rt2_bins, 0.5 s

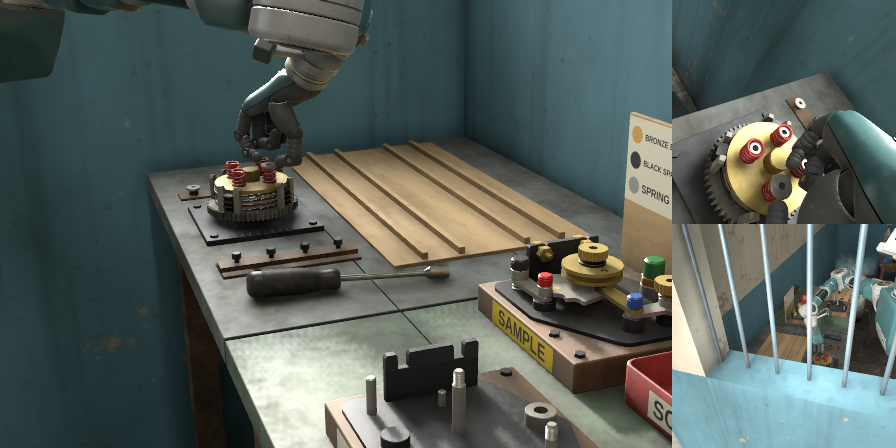R 343 -123 74, -6 -2 -100, -27 96 -1, 17, tips 17 24 107, 17 70 108, 6 43 74, -10 40 66, -22 39 59. Base. Camera -208 -1208 411, 49 81 -33, 85 -52 -3

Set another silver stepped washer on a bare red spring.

0 130 165 142 130 124 128 209 128 128 128 128 128 128 128 128 128 128 128 128 128 128 128 128 128 128
